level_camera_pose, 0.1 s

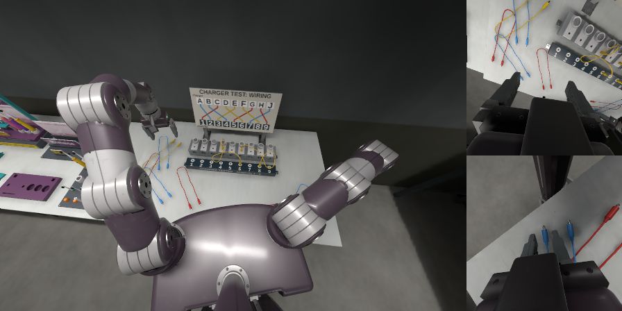R 320 878 124, -28 86 -43, -84 0 54, 32. L -318 571 466, 0 100 0, 99 0 15, 94. Base. Camera 905, 0 85 53, 100 0 0
R580719281472586457416500554032 L421643366500600500599500515094 B500500500

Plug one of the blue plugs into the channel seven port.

R580721281472586457416500554032
